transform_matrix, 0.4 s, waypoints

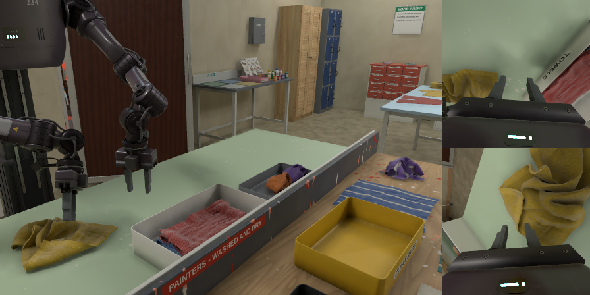R 474 -108 94, 37 -34 -86, -67 55 -50, 36. L 536 83 128, -2 0 -100, 87 49 -1, 46. Base. Camera 1314 -481 562, -60 74 -31, 78 63 0
right matrix: -0.648 -0.666 0.370 0.474 -0.761 0.552 -0.339 -0.108 0.022 -0.502 -0.865 0.094; gripper: 0.036
left matrix: -0.487 0.873 -0.017 0.536 0.873 0.488 0.004 0.083 0.012 -0.013 -1.000 0.128; gripper: 0.046
base: 0.000 0.000 0.000

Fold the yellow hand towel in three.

right matrix: -0.745 -0.534 0.399 0.475 -0.666 0.589 -0.457 -0.103 0.009 -0.606 -0.795 0.085
left matrix: -0.442 0.897 -0.020 0.537 0.897 0.442 -0.007 0.099 0.003 -0.021 -1.000 0.129
